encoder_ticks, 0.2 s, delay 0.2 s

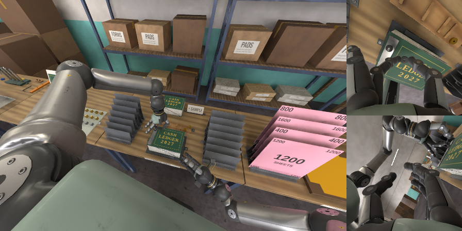R joints 45 30 -126 91 65 37 -143, 344 70 192, 14 90 41, 42 32 -85, 32, tips 0 -27 146, 23 9 146, 0 23 147, -23 23 147. L joints 94 50 -114 103 -69 -3 -92, 498 291 128, 0 0 -100, 58 -81 0, 14, tips 0 17 145, 23 -96 135, 0 -15 147, -23 -95 136. Torso joints 865. Base. Camera 127 34 750, 60 27 -75, 41 -91 0
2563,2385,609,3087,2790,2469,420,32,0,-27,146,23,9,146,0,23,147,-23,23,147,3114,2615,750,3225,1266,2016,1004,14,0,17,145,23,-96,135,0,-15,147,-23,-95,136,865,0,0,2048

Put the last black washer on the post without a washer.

2561,2384,611,3083,2791,2471,423,32,0,-27,146,23,8,146,0,23,146,-23,23,147,3122,2737,719,3388,1267,1951,1032,0,0,15,144,23,-99,132,0,-11,145,-23,-99,132,866,0,0,2048
